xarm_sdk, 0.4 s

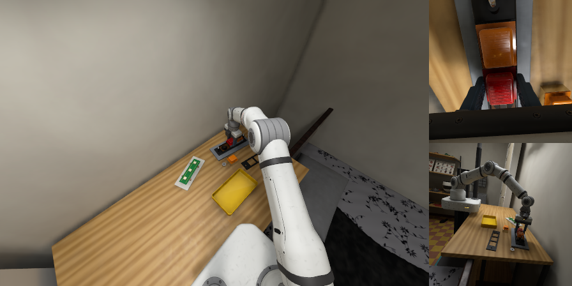R 484 552 930, 0 -1 -100, -21 -98 1, 46. Base. Head 45 50. Camera -22 205 1633, 46 45 -77, 71 -71 0
arm.set_servo_cartesian([484.0, 552.1, 930.5, 179.4, 0.1, -11.9])
arm.set_gripper_position(354)
base.move(0.0, 0.0, 0.0)
head.move(44.9, 49.9)

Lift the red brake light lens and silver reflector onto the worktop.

arm.set_servo_cartesian([484.1, 552.2, 940.1, 179.4, 0.1, -11.9])
arm.set_gripper_position(312)
base.move(0.2, 0.0, 0.0)
